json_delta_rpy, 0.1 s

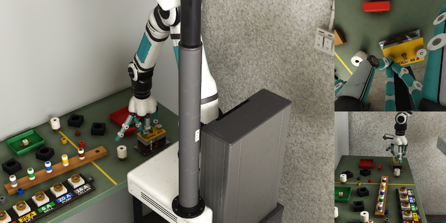R 420 -85 97, 0 0 -100, -98 -22 0, 7, tips 0 -11 146, 112 -36 130, 7 9 146, -8 10 147, -112 -36 130. Base. Camera -748 928 1250, 59 -57 -57, -70 -71 -1

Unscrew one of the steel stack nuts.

{"arm": {"position": {"x": -0.2, "y": -0.1, "z": -2.2}, "rotation": {"roll": -0.2, "pitch": -0.1, "yaw": 6.5}}}
